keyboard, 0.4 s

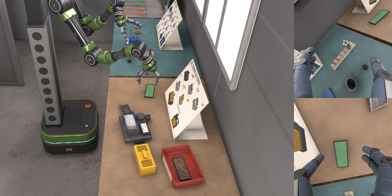R 63 1109 1572, -1 100 0, -99 -1 11, 91, tips 0 -55 145, 12 53 147, -12 53 147. L -50 998 2013, 73 62 -30, -64 47 -61, 126, tips 0 75 145, 12 -74 147, -12 -74 147. Base. Camera 2077, 3 62 79, 100 -5 0

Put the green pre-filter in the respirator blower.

B 2 60 0.0
